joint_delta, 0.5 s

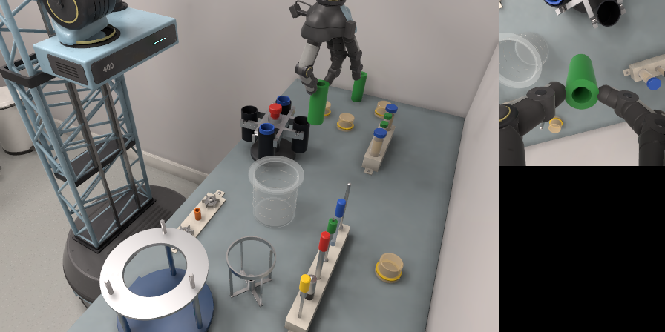R joints -11 27 -3 102 2 50 -64, 702 104 314, 0 1 -100, 32 95 1, 33, tips 0 -30 176, 30 97 176, 0 27 178, -30 95 176. Torso joints 607. Base. Camera 977 -676 746, -39 65 -65, 86 51 0

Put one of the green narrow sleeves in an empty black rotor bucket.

R420486497584505429579485t500512496i500500500m500482494r500500500 B500500500
